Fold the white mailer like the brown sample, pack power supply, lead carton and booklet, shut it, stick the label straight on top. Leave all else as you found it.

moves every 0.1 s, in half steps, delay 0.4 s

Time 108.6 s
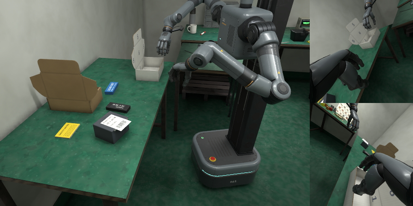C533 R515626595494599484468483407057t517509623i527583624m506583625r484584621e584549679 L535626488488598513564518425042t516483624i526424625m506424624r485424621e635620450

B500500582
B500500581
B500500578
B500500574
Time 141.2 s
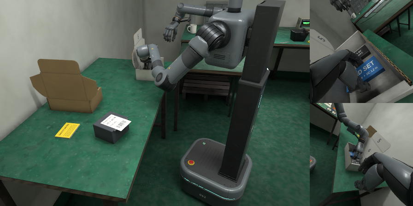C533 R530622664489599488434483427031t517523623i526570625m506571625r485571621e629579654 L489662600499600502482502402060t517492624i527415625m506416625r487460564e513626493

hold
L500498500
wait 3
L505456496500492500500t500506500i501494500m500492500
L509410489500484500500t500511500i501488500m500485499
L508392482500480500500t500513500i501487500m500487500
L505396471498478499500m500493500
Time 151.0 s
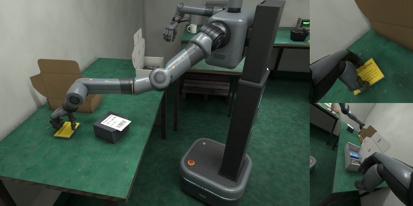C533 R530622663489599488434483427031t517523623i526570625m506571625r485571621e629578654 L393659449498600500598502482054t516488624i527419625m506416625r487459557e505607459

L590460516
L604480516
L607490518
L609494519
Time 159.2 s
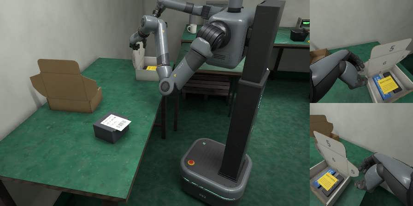C533 R488606661506587451400508501031t517523623i526570625m506571625r485571621e588572648 L474603567522581555597488479031t517477623i526429625m506429624r487460566e518630482

L502500501
hold
hold
hold
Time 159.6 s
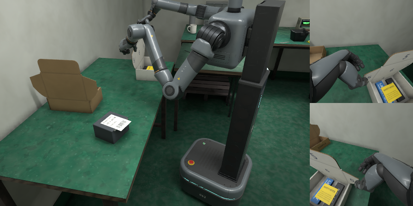C533 R480607659506583445403516515031t517523623i526570625m506571625r485571621e582571645 L463609564526573563596486477031t517477623i526429625m506429624r487460567e522633480

R496500500 L498502499
R496500500
L501500498
hold
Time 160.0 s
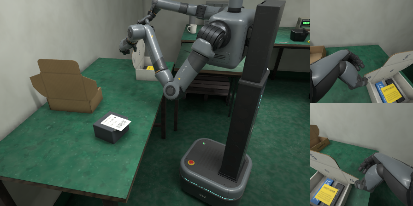C533 R480607659505583445403516515031t517523623i526570625m506571625r485571621e582572645 L463609564525573564597486478031t517477623i526429625m506429624r487460567e522633481

hold
hold
R499530481t500501500i500499500m500498500r500496500e512510507 L504526525502502501500t500496500i500504500m500504500
R498558464t500504500i500498500r501494500e522522510 L507552548501502503500i500502500m500501500
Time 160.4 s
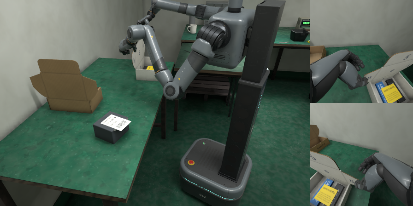C533 R479607659505583445402516515031t517523623i526570625m506571625r485571621e581571644 L463609564525573564597486478031t517477623i526429625m506429624r487460567e522633480

R498564464500502500500t500502500m500498500r500498500 L507556552t500498500m500501500
R495550472t500504500i500495500m500495500r500496500 L504544544t500496500i500505500m500504500
R497530482t500504500m500495500 L504526525t500496500
Ri500496500m500495500 Lm500504500
Ri500499500m500499500 Lt500497500m500501500
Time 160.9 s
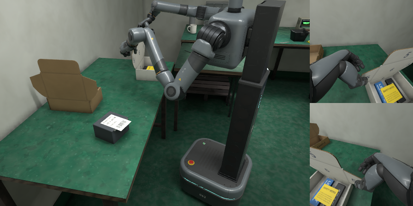C533 R479613655505583445402516515029t517524623i526569625m506570625r486567621e583574645 L464614569525573564596487477027t517474624i525432625m506431624r487460567e524634481

R501498498t500506498i500496499m500498499r500495500 L500500496t501493498i500504499m500503499r500500497
R500500500t499503500i500495500m500495500 Lt500497500i500505500m500504500r500501500
Rt499503500r500495500 L500500500t500497500r500500501
Rt500501501i500497500m500496500r500495500 Li500504501m500503501
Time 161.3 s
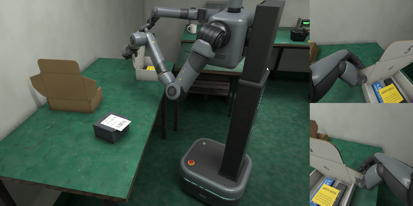C533 R478620651505583445403516516019t517529623i525564625m506564625r486564621e585577646 L464620575525573563596487477018t517470624i525436625m506435624r487460567e526635483

Rt500503501i500495500m500495500r500495500 Lt500497500i500505500m500504500
Rt500503500m500495500r500494500 Lt500497500i499506499m500505500
Rt500505500i500496500m500495500 Lt500497500i499506499m500505500
Rt500505500i500495500m500495500r500499500 Lt500497500m500505500
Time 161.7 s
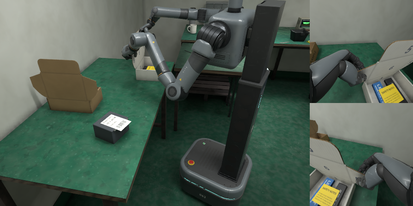C533 R478620651505583445403516516010t517533623i525560625m506560625r486558621e585577646 L464620575525573564597487477010t517466623i525441625m506439624r487460566e526635483

Rt500504499i500499499m500500499r500498499 Lt500501500i500499500m500505500
Rt501508497i500497498m500499498r500497499 Lt500496499i500502499m500501499r500500499
Rt502513495i500496497m500498498 Lt501491497i500504498m500502498r500500497
Lt501486496i499506498m500504497
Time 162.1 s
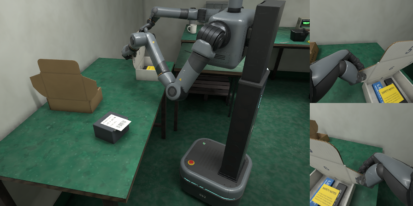C533 R478620651505583445403516516003t517535624i524555625m506555625r487554622e585577646 L464620575525573564597487477002t517463623i524446625m506444625r487460567e526635483

R502498501500502500500i500495499m500497499r500496498 L502500501500498500500t501488496r500500497
R509498501500514500500 L510500499500488500500i499507497m500505497r500500497
R515498497500526500500 L517500498500474500500i499508497r500500497
R524498495501534503500 L526500499501466503500r500500497
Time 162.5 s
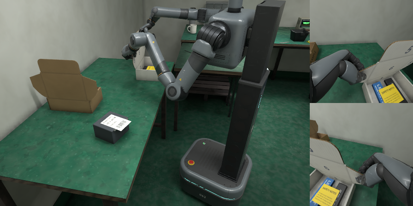C533 R478620651505583445403516516000t517537623i524553623m506554624r487553622e585577646 L464620575525573564597487477000t517463623i524446624m506445624r487460566e526635483

R525500493501538503500 L528498500501464503500r500500497
R522500490501538503500 L526500503501464503500
R519500488499536502500 L524500507501464503500m500506497r500499497
R518500485499536502500 L524500510501462503500
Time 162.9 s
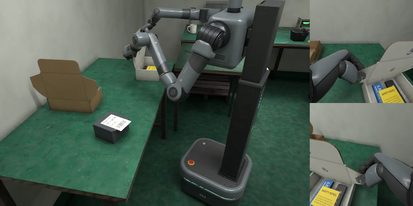C533 R479620651499583445405516525000t517537623i524552624m506553624r487553621e590577649 L465621574518573566598487487000t517461623i524447624m506445624r487459562e529637483

R517502482498538503500 L526500511502462504500
R518502478497538505500 L529502514502464504500t503490497m500507497r500499499e510504519
R517504475497538505500 L528502519502464504500e490496513
R514504476498536503500 L525504521503466502500e489494519
